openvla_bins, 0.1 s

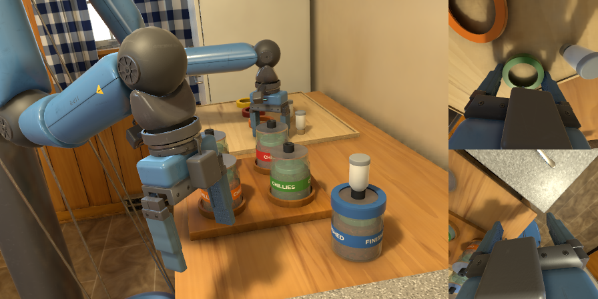R -30 111 475, 22 93 31, -57 38 -73, 94. L 133 -46 1059, 10 91 39, 83 14 -54, 82. Base. Camera 410, -10 -91 -39

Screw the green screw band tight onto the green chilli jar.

128 128 128 128 128 128 255 128 128 128 128 128 128 195 128 128 128
